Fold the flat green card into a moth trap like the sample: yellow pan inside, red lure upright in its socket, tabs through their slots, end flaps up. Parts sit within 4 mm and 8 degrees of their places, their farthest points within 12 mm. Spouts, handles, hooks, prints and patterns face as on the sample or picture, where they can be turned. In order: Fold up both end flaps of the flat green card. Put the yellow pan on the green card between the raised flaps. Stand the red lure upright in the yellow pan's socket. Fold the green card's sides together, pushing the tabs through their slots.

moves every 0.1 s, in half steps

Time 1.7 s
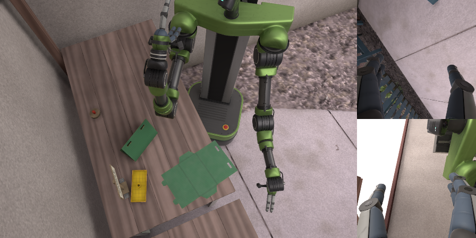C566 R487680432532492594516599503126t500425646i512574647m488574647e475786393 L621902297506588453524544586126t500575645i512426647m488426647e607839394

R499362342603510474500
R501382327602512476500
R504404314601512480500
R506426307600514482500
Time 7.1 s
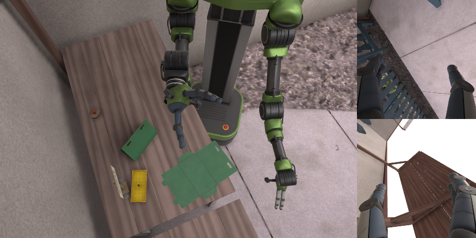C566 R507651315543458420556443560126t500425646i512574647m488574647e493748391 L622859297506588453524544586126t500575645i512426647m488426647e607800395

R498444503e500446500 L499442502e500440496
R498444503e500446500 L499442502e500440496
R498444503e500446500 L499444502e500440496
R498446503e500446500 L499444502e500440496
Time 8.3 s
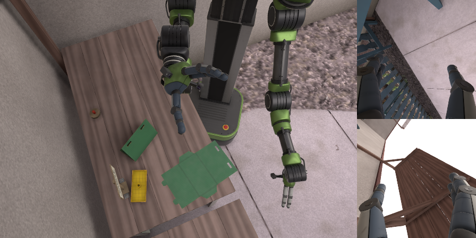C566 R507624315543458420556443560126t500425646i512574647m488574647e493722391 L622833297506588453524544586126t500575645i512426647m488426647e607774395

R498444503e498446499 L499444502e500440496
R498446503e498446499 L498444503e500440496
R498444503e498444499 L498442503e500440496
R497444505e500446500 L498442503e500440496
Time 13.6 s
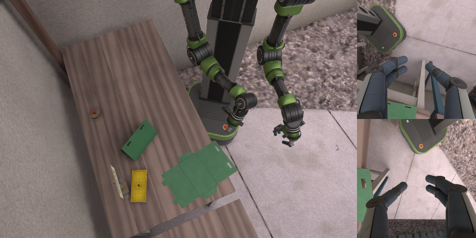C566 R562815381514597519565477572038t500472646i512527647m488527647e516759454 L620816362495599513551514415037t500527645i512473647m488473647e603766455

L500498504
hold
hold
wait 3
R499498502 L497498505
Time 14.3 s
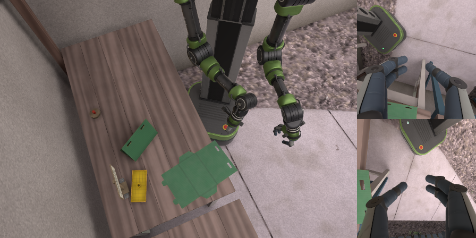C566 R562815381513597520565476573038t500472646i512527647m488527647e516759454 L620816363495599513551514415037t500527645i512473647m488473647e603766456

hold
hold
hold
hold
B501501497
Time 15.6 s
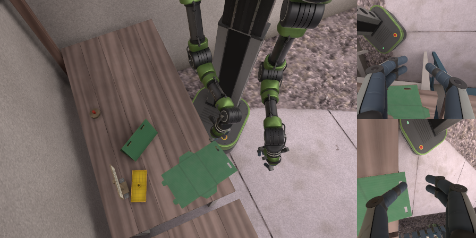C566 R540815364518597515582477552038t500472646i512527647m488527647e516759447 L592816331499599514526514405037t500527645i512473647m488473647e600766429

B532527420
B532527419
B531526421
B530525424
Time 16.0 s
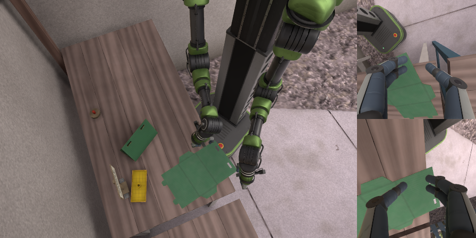C566 R519815355521597511592476532038t500472646i512527647m488527647e514759441 L561816311502599514504514401037t500527645i512473647m488473647e592766404

B528523429
B525521437
B521518446
B517515457
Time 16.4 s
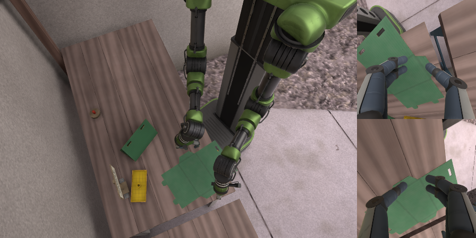C566 R501815351523597507596476516038t500472646i512527647m488527647e511759437 L535816300505599514487514402037t500527645i512473647m488473647e582766386

B512511468
B507507481
hold
hold
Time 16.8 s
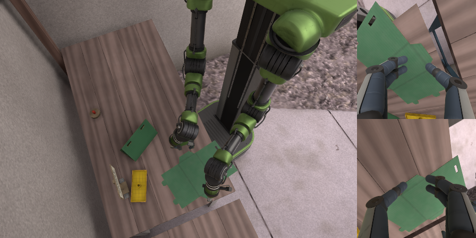C566 R497815351523597506597476511038t500472646i512527647m488527647e511759436 L528816298505599514482514403037t500527645i512473647m488473647e577766380

hold
hold
hold
R501506498 L498506499500496500500
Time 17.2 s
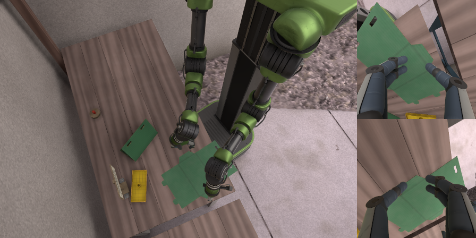C566 R497815351523597506597476511038t500472646i512527647m488527647e511759436 L528816299505599514482514403037t500527645i512473647m488473647e577766380

R504512498 L500512500500490500500
R507518497 L500516500500480500500
R507520497t500496500i500504500m500504500 L500518500498472499500t500504500i500496500m500496500
R505520496 L500518500498464499500
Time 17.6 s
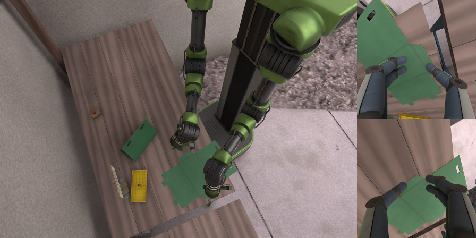C566 R498818350523597506597476511041t500470646i512528647m488528647e511759435 L528819298504599514493514401040t500529645i512472647m488472647e577766379

R506518494500498500500t500497500 L498518499497458501500
R506520494 L499520497499456502500
R506524494 L499526497499454502500
R505534496 L499534497500456500500
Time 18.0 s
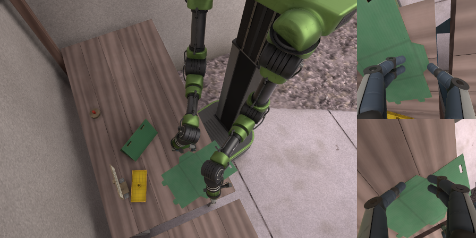C566 R498822349523597506596476512045t500469646i512530647m488530647e511758434 L528823298500599514517514402045t500531645i512470647m488470647e576766378

R505542496498500499500 L501542498501460498500
R504540498 L500540500501468498500
R503534499 L500534500500478500500
R502524501 L499524502
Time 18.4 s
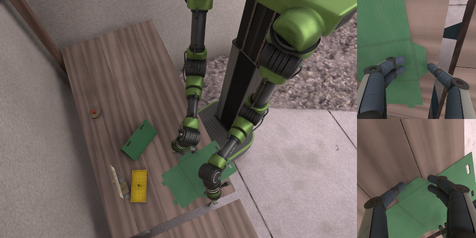C566 R499828348523597506596476512045t500469646i512531647m488531647e511758432 L528829297498599514533514407045t500531645i512470647m488470647e574766376

R502518501 L501518503500494500500
R501514503 L501514503
R501510503 L501510503
hold
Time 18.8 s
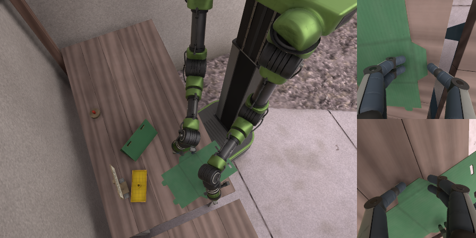C566 R499830348523597505596476512044t500469645i512531647m488531647e511758432 L528831297498599514535514407044t500531645i512470647m488470647e574766376

hold
hold
R504504498501498498500t500498500 L496504507t500501501
R507502493 L493502512t500502501
R511500490 L490500517
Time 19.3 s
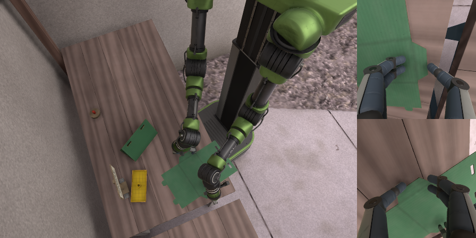C566 R499830348523597506596477513044t500470645i512531647m488531647e511757431 L528831297498599513535513407045t500531645i512470647m488470647e574766376

R511498493t500497501 L490500520
R509498496 L494500517
L495500516
R498500499498496499500 L498500515
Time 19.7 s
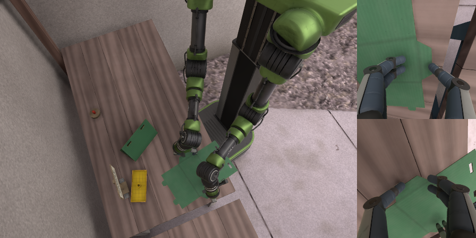C566 R500830346523597506596476513046t500467645i512531647m488531647e511757430 L526831299498599513535513407048t500534646i512470647m488470647e574766376

R487500494497490501500 L498500515502502501500t500497500
R465500488498480503500 L498500518
R446502481498470503500 L499502521499506502500t500493499
R429502475497464505500t500500501 L498504527499506502500t500492499
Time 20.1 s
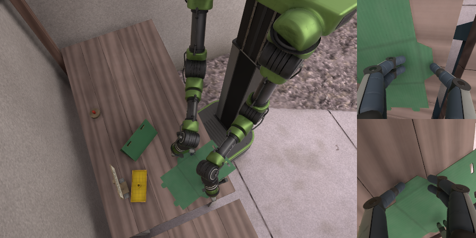C566 R496830345521597507595478520046t500467646i512531647m488531647e510756429 L526831301498599513534513407050t500537646i512470647m488470647e575766378

R419504471494458506500 L497504531499508502500t500491499
R418504469494456506500 L495504535499508502500t500491499
R418504466493454507500t500499500 L493504538501510503500t500490499
R421504464493454507500 L489504540501510503500t500490498
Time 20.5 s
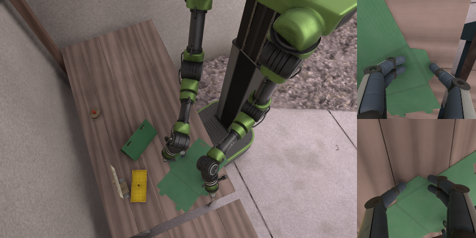C566 R485830341517598509590481539044t500469646i512531647m488531647e506754425 L526831304498599511531512406049t500535646i512470647m488470647e578766381

R424504463491454506500 L486504543501510503500t500490498
R430504462492456505500 L482504545501510503500t500490498
R436504463492460505500 L482502545499510502500
R451504470493468503500 L483502539501510503500
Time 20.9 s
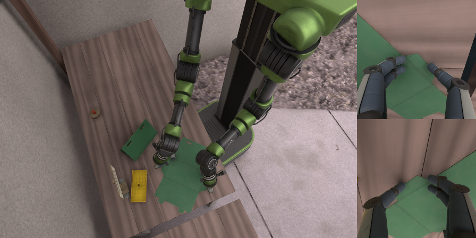C566 R471831334510599509577486562046t500468646i512531647m488531647e501750420 L524831311498599511526511404045t500531645i512470647m488470647e581766384

R466504479494476501500 L485502528
R483502490 L490500517
L493500512
L496500507502502501500t500496500
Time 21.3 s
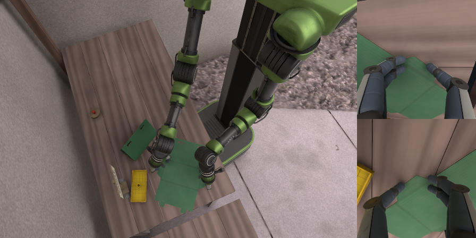C566 R466831331508599508571489570046t500467646i512531647m488531647e498748418 L522831314498599511524511403042t500529645i512470647m488470647e582766385

Rt500501500
Lt500497500
Rt500502500 Lt500498500
R505504503496498502500 L496502510496502500500
R506506506490496508500 L493502519488500497500t500499500
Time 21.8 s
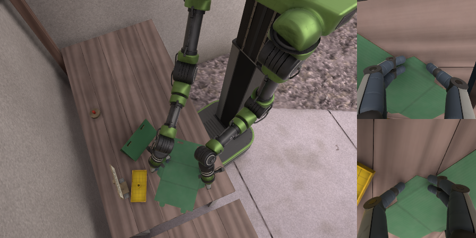C566 R466831331507600507571490570046t500467646i512531647m488531647e498748419 L522831314498600509523510403043t500529645i512470647m488470647e582766385

R507506507488496512500t500502500 L493502524485500498500
R507506507 L493502519488500497500t500498500
R507504507494498506500 L494502513491500499500
R509504505492498505500t500504499 L494502506491502499500
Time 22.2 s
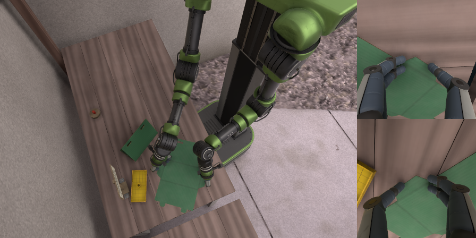C566 R466832332501600502570498571047t500466646i512531647m488530647e501752423 L522832317500600502525502403046t500533646i512470647m488470646e584766386

R508502502491498506500 L493500503489502498500t500496499
R508500502490498508500t500505499 L494498501487502499500
R507496500t500506499 L493494500
R506488499496496500500t500504499i500498500m500498500 L494486499496504502500
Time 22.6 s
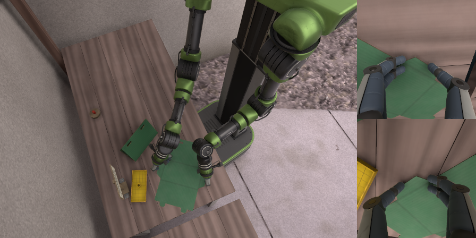C566 R467831332498600498570503571047t500466646i512531647m488530646e502754426 L522831317501600497524496403046t500532646i512470647m488470646e586766387

R505482496502494492500t500507498i500495499m500496499 L493480496506506506500t500496499
R504478493506492487500 L491476495512508507500t500495499
R508476491509492485500t500503500i500501500m500501500 L490476496515508509500
R511478493509492485500m500503501 L488476497515508509500t500494499
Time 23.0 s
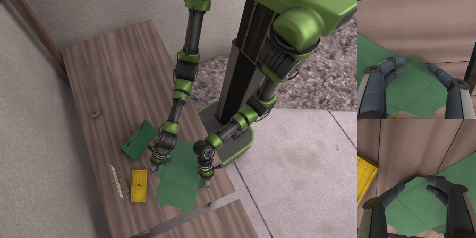C566 R467828331503600501568497573044t500467645i512528646m488528646e501753425 L521828316498600503522503402046t500532645i512470647m488469647e585766387

R514480492509492485500 L487478499517508510500
R514484492510492483500t500503500i500502500 L484482499517510510500
R514488492510492483500t500504500 L484488499515510509500
R514494497509494485500 L487492502514508508500
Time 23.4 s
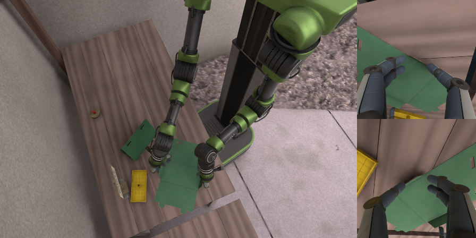C566 R468825329511599506565488575044t500469645i512530646m488530647e499749420 L519825315494599511518512402044t500530645i512470647m488469647e583766386

R511498502508494486500t500503500 L492496505513506506500
R503502507507496488500 L501500506513506506500
R495506511506496490500 L513504506511504505500t500498500
R488512516508496491500 L520508505511504505500t500499501
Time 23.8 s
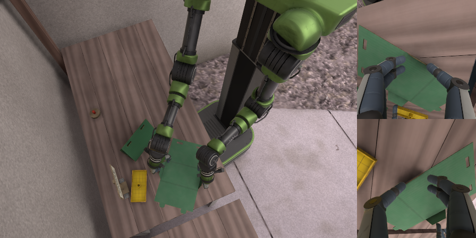C566 R468824329516598509563483575044t500469645i512530646m488530647e497748418 L519825315491598516515518403044t500530645i512470647m488469647e582766385

R482510517507496493500 L524508503510504504500
R482506515507496493500t500502500 L523504500508504502500
R484504511 L520504498t500499500
R482506510t500500501 L522508499503502502500t500501500
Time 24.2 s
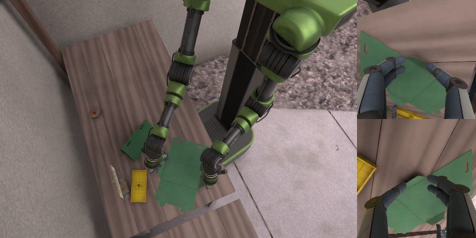C566 R465826331519597513561478576043t500470645i512530646m488530647e494746416 L523826315490597520514522403043t500529646i512470647m488469647e583766386

R485510512t500499500 L518510502t500502500
Rt500498500 Lt500502500
L507502504500500500500
L502500504t500501500
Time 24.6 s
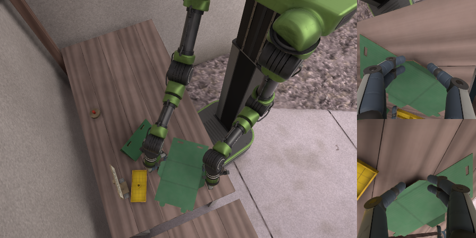C566 R463827332519597513561477576045t500468646i512530646m488530647e493746416 L525827315490597521513522403045t500531646i512470647m488469647e583766387

R501500503
hold
R501500503 L501500503
R501508506 L500508504
R503516507 L498516508
R509516505 L494516510
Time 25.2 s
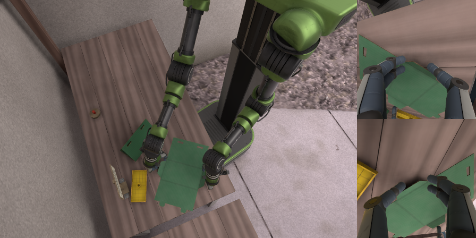C566 R464828333519597513561477576045t500468646i512530646m488530647e493745416 L525828315490597521513522403045t500531646i512470647m488469647e583766388

R513510501 L489510510
R514500499 L488500509
R514492499 L487492506
R514484499 L487486506
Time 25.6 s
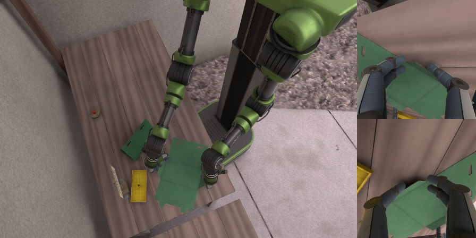C566 R465829332519597513561478576045t500468646i512530646m488530647e494746416 L523829316490597521513522403045t500532646i512470647m488469647e583766387

R518482497 L482482506
R524482496 L477482507
R529486494t500501500 L471484508
R532490494 L468490511
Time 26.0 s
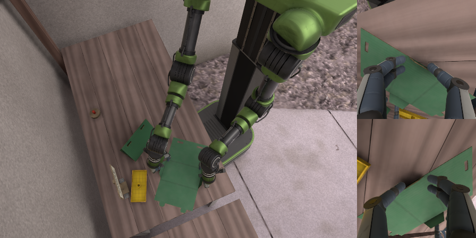C566 R468827331519597513561478576045t500468646i512530646m488530647e496746417 L520827317490597521514522403045t500532646i512470647m488469647e582766386

R535494493 L467494512
R532500494 L468500511
R529504494 L472504511
R526512495 L476512509
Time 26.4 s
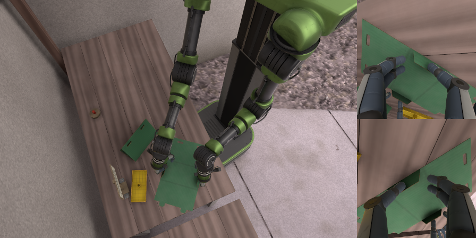C566 R473827330519597513561478576045t500468646i512530646m488530647e498747416 L515827319490597521514522403046t500532646i512470647m488469647e581766384

R525516497 L478518510
R520518498t500501499 L481518507
R513514501 L487516506
R506510501
